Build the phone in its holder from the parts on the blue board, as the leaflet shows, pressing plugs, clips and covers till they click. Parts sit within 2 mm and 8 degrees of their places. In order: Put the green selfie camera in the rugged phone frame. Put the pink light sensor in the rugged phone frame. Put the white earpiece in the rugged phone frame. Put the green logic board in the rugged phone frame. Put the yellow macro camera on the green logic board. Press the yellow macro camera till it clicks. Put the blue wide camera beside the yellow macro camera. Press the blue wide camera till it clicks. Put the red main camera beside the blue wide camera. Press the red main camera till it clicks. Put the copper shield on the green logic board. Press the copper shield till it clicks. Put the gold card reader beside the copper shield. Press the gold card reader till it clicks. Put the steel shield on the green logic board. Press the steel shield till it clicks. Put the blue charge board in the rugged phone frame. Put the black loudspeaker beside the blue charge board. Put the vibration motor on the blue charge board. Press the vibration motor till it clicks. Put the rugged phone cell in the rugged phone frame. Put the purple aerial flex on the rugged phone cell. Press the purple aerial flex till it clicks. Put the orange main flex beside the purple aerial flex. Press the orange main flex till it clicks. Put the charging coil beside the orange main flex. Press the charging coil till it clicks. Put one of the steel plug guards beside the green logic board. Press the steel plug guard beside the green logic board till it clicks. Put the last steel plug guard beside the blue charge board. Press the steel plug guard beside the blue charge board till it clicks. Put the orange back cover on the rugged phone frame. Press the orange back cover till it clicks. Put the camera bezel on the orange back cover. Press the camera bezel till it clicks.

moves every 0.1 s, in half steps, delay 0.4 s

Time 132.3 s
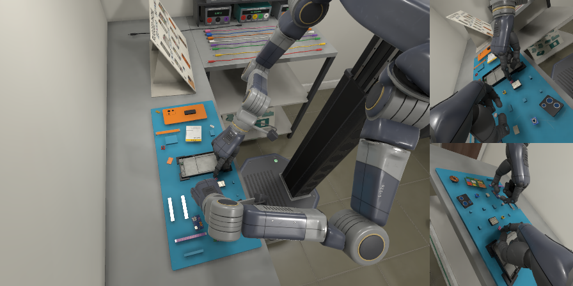C554 R519674354500600500426500432000t533578594i529610621m505540564r490537559l478538555e549651445 L506668315500600501533501406004t517467606i518439608m507457574r490459566l479461559e586631284

R501494502
R499488503
R499474503
R501464502
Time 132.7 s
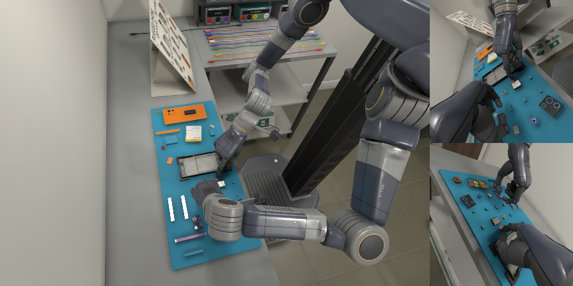C554 R521674353500600500426500432000t533578594i529610621m505540564r490537559l478538555e550651445 L506668315500600501533501406004t517467606i518439608m507457574r490459566l479461559e586631284

R503474501
hold
hold
hold
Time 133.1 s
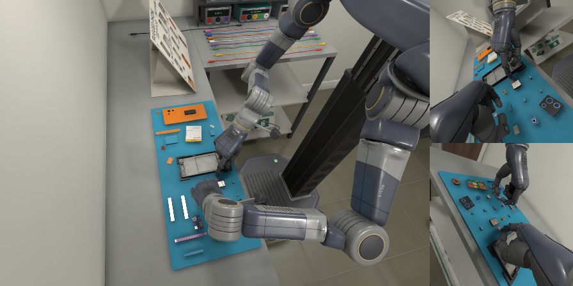C554 R520671354500600500426500432000t533578594i529610621m505540564r490537559l478538555e547650444 L506668315500600501533501406004t517467606i518439608m507457574r490459566l479461559e586631284

R495498518502496499500 L503498505500494500500t500502500i499498500
R486494536503490496500 L503498507500486500500
R480490554503484496500e515502535 L503500512500478500500i500498500
R473488569505480496500 L504500513498472501500
